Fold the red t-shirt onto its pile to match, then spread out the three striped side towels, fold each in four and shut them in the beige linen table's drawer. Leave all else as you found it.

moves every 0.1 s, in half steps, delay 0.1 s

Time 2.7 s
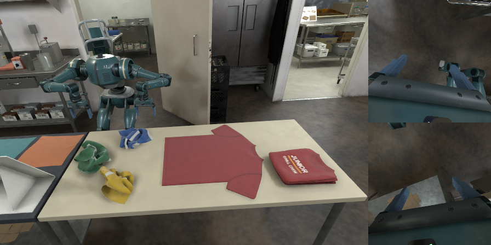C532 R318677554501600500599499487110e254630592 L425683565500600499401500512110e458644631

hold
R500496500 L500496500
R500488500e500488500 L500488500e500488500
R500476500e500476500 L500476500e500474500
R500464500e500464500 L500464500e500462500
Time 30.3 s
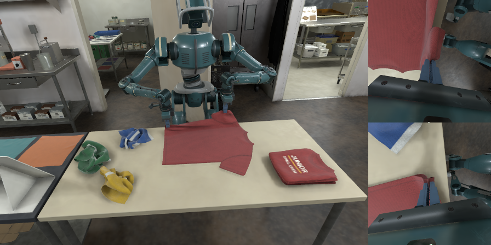C532 R468671507499598519496481598004e410618543 L555656518499599513496487599004e619611546

R500498482516500500500 L501496446512500500500
R500500482516500500500 L503504446510500499500
R500504482514500502500 L503512448510500501500
R500504484514500502500 L501516448510500501500
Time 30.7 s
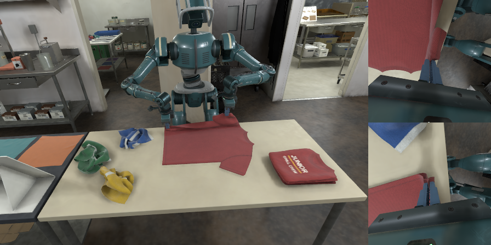C532 R468671503499595532496468595004e416618539 L556656505499597523496477597004e613609540

R500506486514500502500e523492479 L501522450510500499500
R500508488514500500500e521488479 L502526452510500499500
R501508490512500500500e521490481 L502528454510500499500
R501510492512500500500e521494483 L502532456510500499500
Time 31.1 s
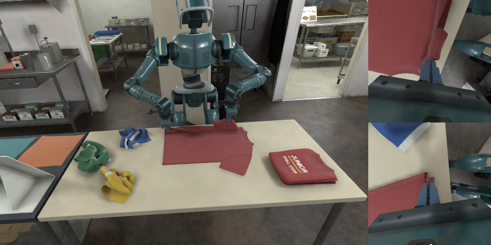C532 R469672501499591541497459591004e420616535 L556661494499595531496469595004e604609535

R501512494512500502500e522498485 L501536460510500499500
R499516496512500502500 L501542464510500501500
R501516496510500499500 L500546470510500501500
R498518498510500501500 L502546474510500499500
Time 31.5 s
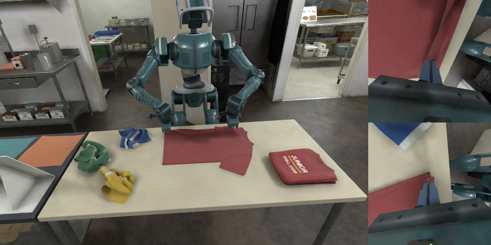C532 R469675499499587549497451587004e425616532 L556670486498592539496461592004e592610530

R500516500508500501500 L501540480506500499500
R500512500 L502528486504500499500
R500506500502500500500 L501516494
L500504498500500500500
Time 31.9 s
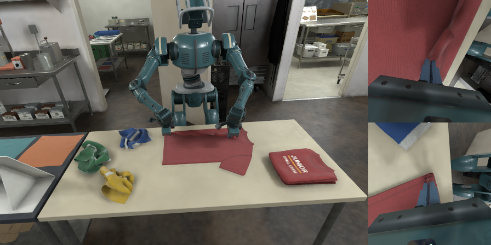C532 R469678499498585552497448585004e428617531 L557676483499590543496457590004e582610528

hold
hold
hold
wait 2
R500500498500500500510 L500502500500500500510
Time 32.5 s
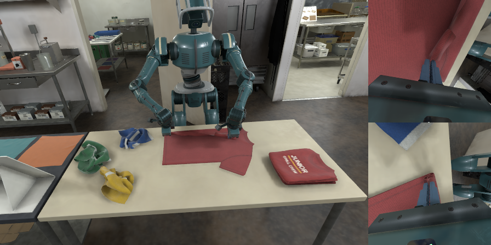C532 R469678499498585553497447585004e428617531 L557676483499591542496458590004e583610528

R501502496500500500515 L500504498500500500515
R501502492 L501506494
R502502488498498500513 L500504488498500502513
R501500478492498499500 L501502480494500501500
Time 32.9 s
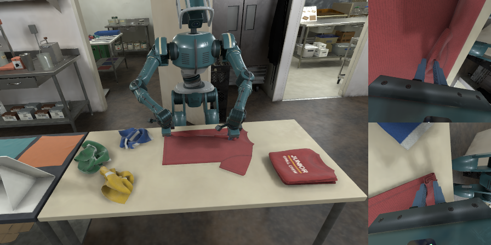C532 R469678498498585552497448585028e429617531 L557677482498591542496458591027e580610528

R502500470486500500505 L502500472488500498506
R502498468482500500500 L500498470484500498500
R500496468480500499500 L500498468482500500500
R500494470478500499500 L502496470480500499500
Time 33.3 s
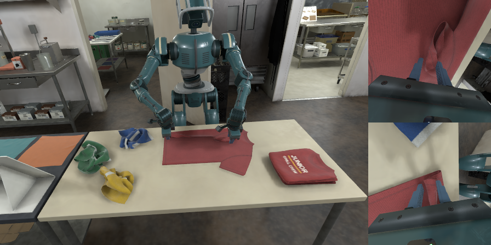C532 R469678491498591542496458591033e429616530 L557677475499595532496468595033e580609527

R502494472478500499503 L502496472480500499503
R501494476478500499500 L501496478480500499500
R501492476478500499500 L501494480480500499500
R501488478480500499500 L500488484482500500500
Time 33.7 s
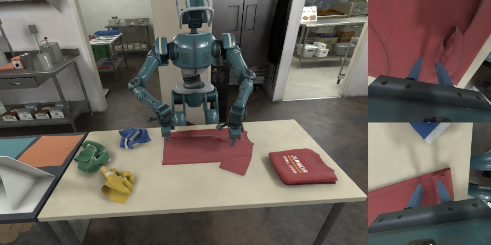C532 R469677486499596528496472596036e425615531 L557676471499598520496480598036e586609528

R501482480480500499503 L502482488484500500500
R500476484480500499500 L499476490486500500500e532488504
R500472486482500498500 L499474492488500500503
R500470488484500498500 L501472494490500501500
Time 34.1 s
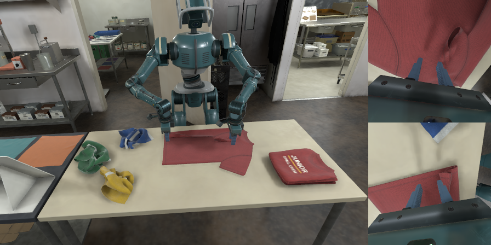C532 R469672482500599512496488599039e421613532 L557671468500600507496493600039e593607529

R501470490486500498500 L501472496492500501500
R501468494488500500500 L501470496492500501500
R501470494490500501500 L501472496494500499500
R501476496492500499500 L500478498496500499500
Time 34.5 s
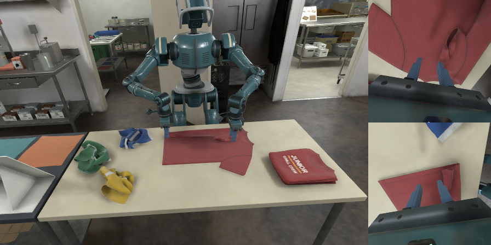C532 R469665480500600502496498600039e418611533 L557665467500600501496499600039e597605530

R500482498 L500484500
R500490500498500500500
hold
hold
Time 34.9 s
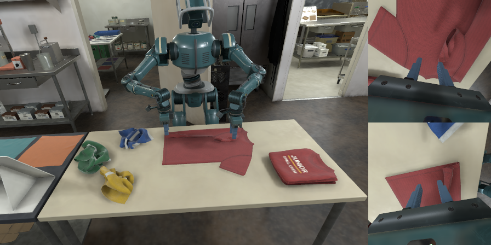C532 R470663480500600500496500600039e417610534 L557663467500600500496500600039e598605530

hold
R498500516e489494505 L498500514
R498502532 L496500532
R497504552 L493504552
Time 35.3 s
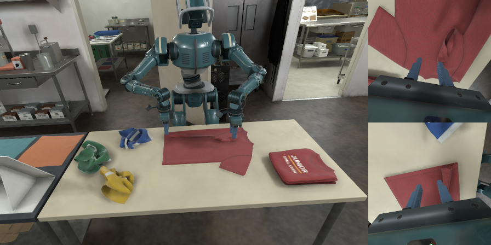C532 R469663484500600500496500600039e415609535 L557663472500600500496500600039e600605531

R497510566 L491510563
R496516572 L491516567
R499522570 L493520566500500500500
R499530566 L494526562
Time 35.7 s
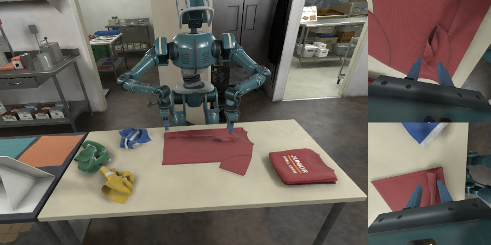C532 R469666497500600499496501600039e407612542 L555666484500600500496500600039e608609537

R498538562 L494534558e523514521
R497548552 L495544550
R499556540 L497550536
R498552526 L499546524
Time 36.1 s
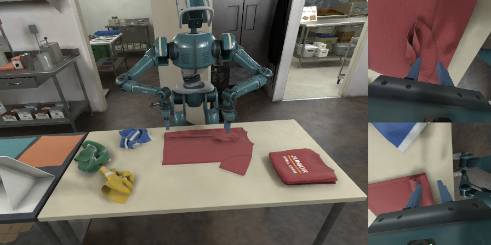C532 R468677510500600500496500600039e404615548 L554676495500600500496500600039e612613542

R498538514 L500534514
R499520506 L501518506
hold
hold
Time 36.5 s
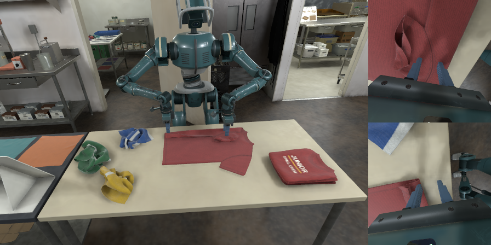C532 R468681511500600500496500600039e404617550 L554680496500600500496500600039e612615543

hold
R501500492 L499500492
R502500482 L500500482
R502500470 L500500472
R501502462500502502500 L501500466500500498500
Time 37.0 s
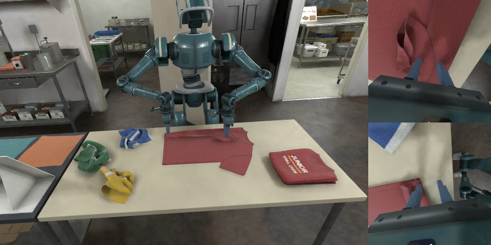C532 R468681508500600500496500600039e405617548 L554680494500600500496500600039e610615541

R502500458 L501500462
R503500460 L501500460
R501500462 L502500458
R501500464500500500500 L502500458
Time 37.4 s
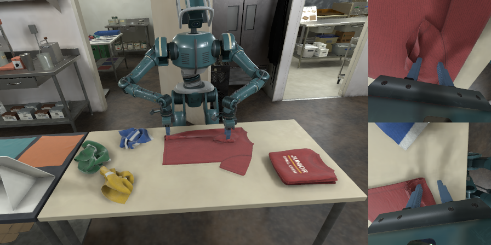C532 R469681499499600500497500600039e409618544 L555680484501600500496500600039e605614538

R501498464 L502500458
R501500466 L501500460
R501500466 L501500460
R503498466 L501500460
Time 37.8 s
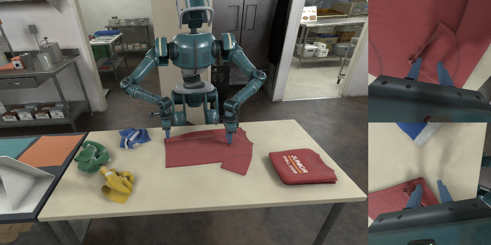C532 R469681491499600500496500600039e413617541 L555680476501600500496500600039e599613534

R503498466 L502500458
R500500468 L502498458
R501498466 L501498460
R501494466 L501496462
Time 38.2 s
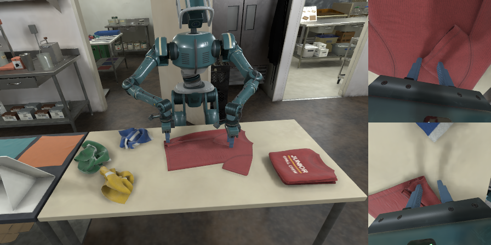C532 R469681484500600500496500600039e417617537 L555679467500600500496500600039e591612531

R502484470 L500486468
R501472478 L502474474
R500462484e502478486 L500468482
R500462488 L500466488
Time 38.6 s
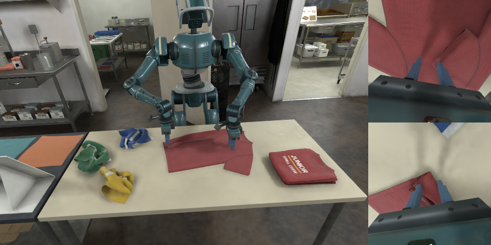C532 R469677479500600500497500600039e419614534 L556676461501600500496500600039e586608528

R499468492 L499472492
R501478496 L501480494
R500488498 L500490498
L500496500
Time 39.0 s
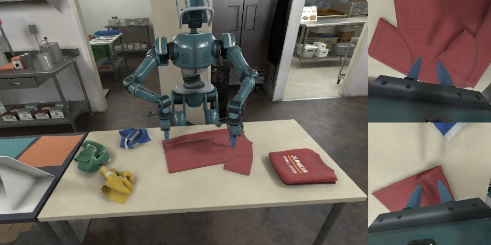C532 R470670478500600500496500600039e419612533 L556670460501600500496500600039e586606527

R500500500
hold
B501500500
B509500500
B524500500
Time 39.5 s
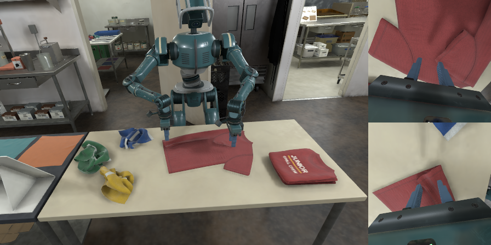C532 R469670477499600500497500600039e419612532 L556670459501600500496500600039e586606526

B540500500
B550500500
L500504498 B553500500
B550500500
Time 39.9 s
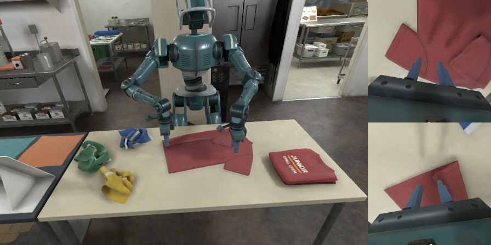C532 R470670460499600500497500600039e420612513 L557670442501600500496500600039e587606507

B540500500
B525500500
B509500500
hold
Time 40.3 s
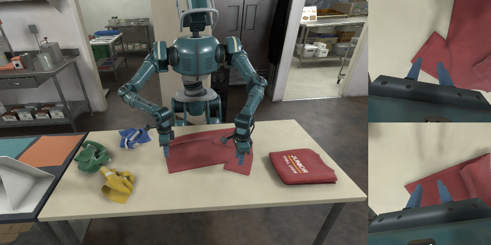C532 R471671444499600501497499600039e421612500 L557671426501600500496500600039e588606494

hold
hold
hold
hold
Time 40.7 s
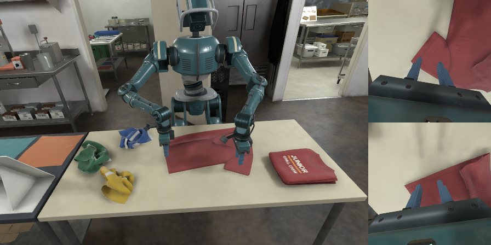C532 R471670445499600500496500600039e421612501 L557670427501600500496500600039e588606495

R503500492500498500500 L503500496500498500500
R507500481500494500496 L507502491500494500496
R512502469500490500500 L512504485500490500500
R513504461500488500493 L515506482500488500496
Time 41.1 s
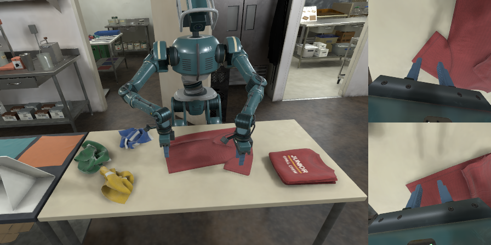C532 R472671442500600500492500600035e424611499 L559671426501600500492500600035e586606495

R514508457500486500500 L515510480500488500500
R514512459498486500497 L515512480500488500500
R513516461498488500500 L515516482500488500500
R511522465498490500500 L514522484498490500497
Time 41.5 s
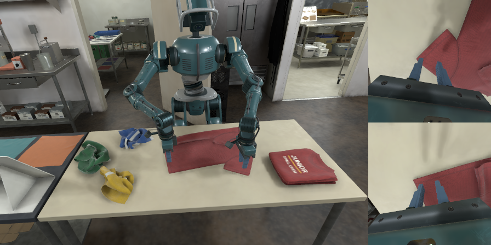C532 R475673434500600500484500599028e433611494 L562673422500600500484500599033e579605493

R507532475500492500500 L510528489498494500500
R504538486 L504528497500496500500
R501534494 L502518502
R500524498 L502508502
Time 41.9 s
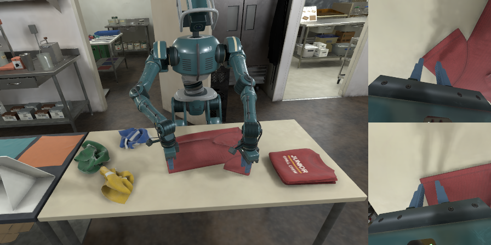C532 R476680429500600501479499598028e439613493 L563679420500600500479500598030e569604493

R500512500 L502504500
hold
hold
hold
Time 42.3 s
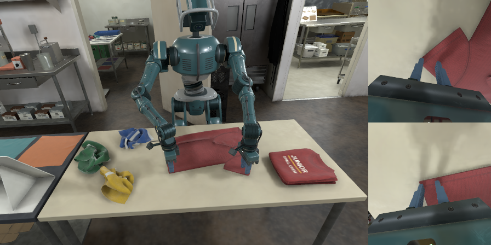C532 R476682429500600500479500598028e439613493 L563679421500600500479500598030e569604493

hold
R500504500 L500502500
R500506500 L500506502
R502508500 L500508502
R502506500
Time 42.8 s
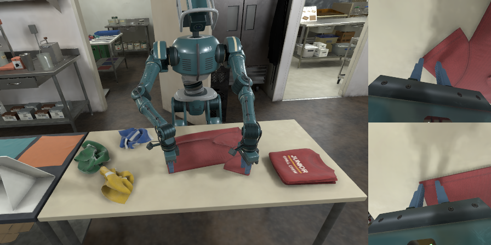C532 R476683429500600500479500598028e440614493 L563680421500600500479500598030e568604493

R500504500
hold
hold
Le484494500
hold
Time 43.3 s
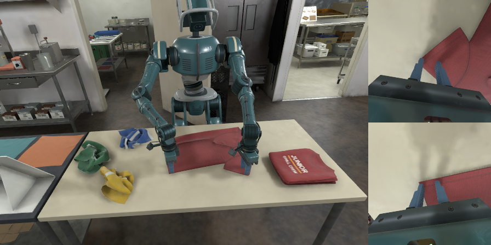C532 R476683429500600500479500598028e440614493 L564680421500600500479500598030e567604493

hold
hold
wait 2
L500500498
hold
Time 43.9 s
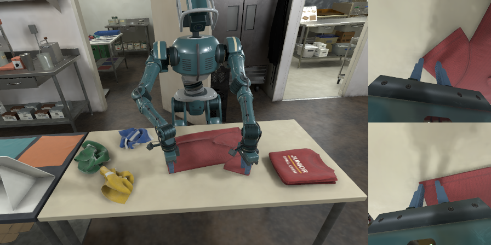C532 R476683429500600500479500598028e440614493 L563680421500600500479500598030e567604493

Re496506501 Le504506499
Le492502499
Le478496499
hold
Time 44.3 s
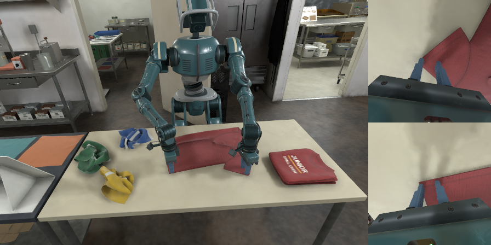C532 R476683429500600500479500598028e439615493 L564680421500600500479500598030e565604493

Le492500497
L500500498
Le498504498
hold
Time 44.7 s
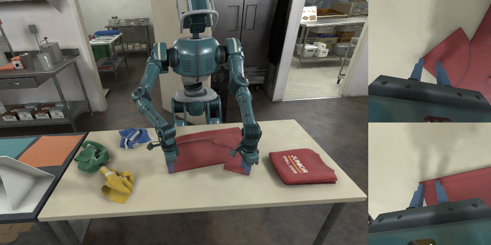C532 R476683429500600500479500598028e439615493 L563680420500600500479500598030e564604493

hold
hold
Le500502498
L500502498e502502500
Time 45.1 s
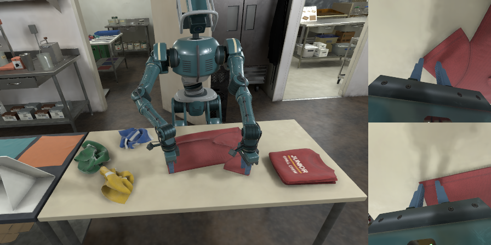C532 R476683429500600500479500598028e439615493 L563680420500600500479500598030e564604493

hold
hold
hold
hold
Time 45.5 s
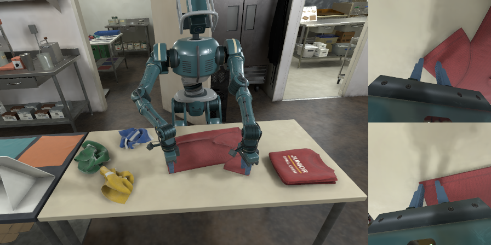C532 R476683429500600500479500598028e439616493 L563680420500600500479500598030e564605493

hold
R500506500 L498504500
L498506500
L502508502
L502508502
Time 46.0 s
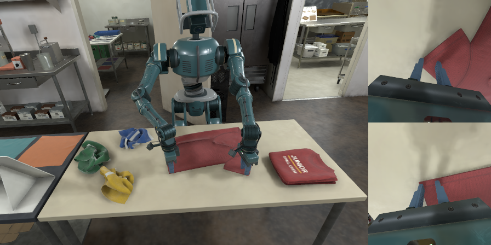C532 R476683429500600500479500598028e439616493 L563681420500600500479500598030e565606493

L500508502
R500508500
hold
hold
R500508502500500500494 L500506502502500500494
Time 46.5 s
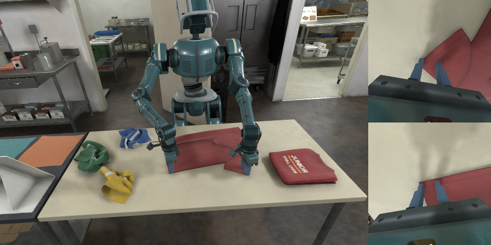C532 R476683429500600500479500598028e439616493 L563681421500600500479500598030e565605493

R500506502
R498506502500500500497 L499508504502500500492
R497508504
hold
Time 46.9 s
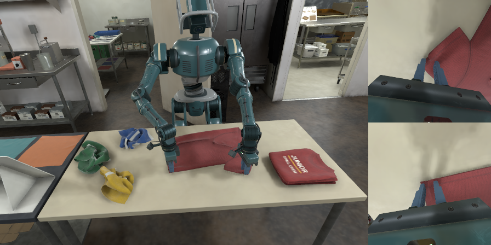C532 R477683430500600500479500598021e438616493 L563681421500600500479500598020e566606493

hold
R497508504500500500496 L498508502500500500496e536518501
R497508506500500500490 L499508508500500500490e580528505
R497508506 L500508512
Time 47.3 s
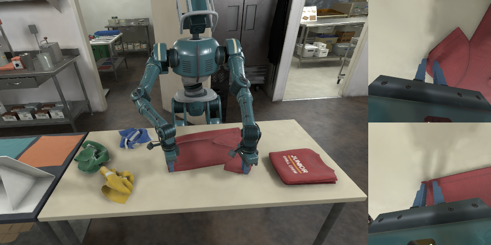C532 R476683430500600499479501598011e437616494 L563681421500600499479501598011e573608493

R497508506502500500495 L500508512502500498495
R497508510502500500495 L498508512502500500495
R496508512 L498508514
hold
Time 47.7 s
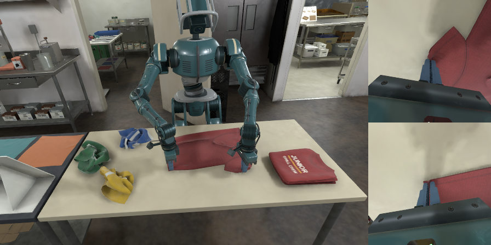C532 R476683432500600500479500598005e436616494 L563681423500600499480501598003e581610494

hold
R498508502500500500490
hold
hold
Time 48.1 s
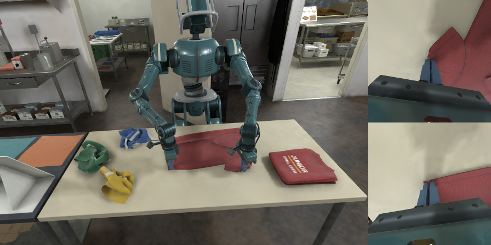C532 R476683432500600499479501598004e435617495 L563681423500600499480500598003e581610494

R498502502 L499496506
R497494504500500500500 L499482510500498498500
R497486506498500498500 L498466512496498497500
R499478506494500497500 L498452518494500499500
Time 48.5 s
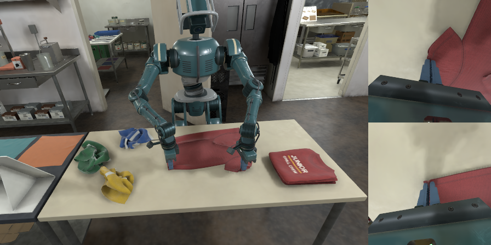C532 R476682433500600499479501598004e434616495 L562679425501600499479501598002e587610495

R499476508494500499500 L497446522494500499500
R499480508494500499500 L495448525494500499500
R497484508492500499500 L494452527492500499500
R497486508492500497500 L494454529492500499500
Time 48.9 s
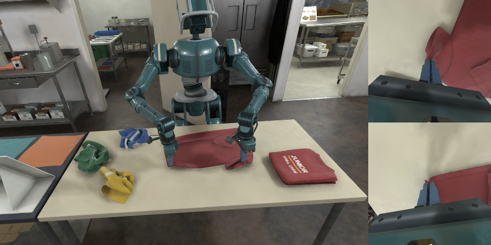C532 R476678434501600494479506598004e428616497 L561668430502600494479506598002e599608498

R497486510490500497500 L493456533492500499500
R498488512490500497500 L491460537490500499500
R498490514488500498500 L492468543488500496500
R496490514486500498500 L492472545488500496500
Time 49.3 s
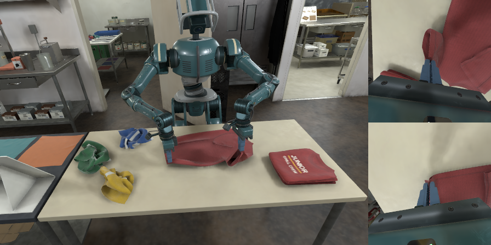C532 R475675436503599487479513597004e423616500 L560658437503599486479514597002e608607502

R498492516484500496500 L490476547488500498500
R498492514484500496500 L489478549488500498500
R496494514484500496500 L489484551488500496500
R496494516484500496500 L489488551488500496500
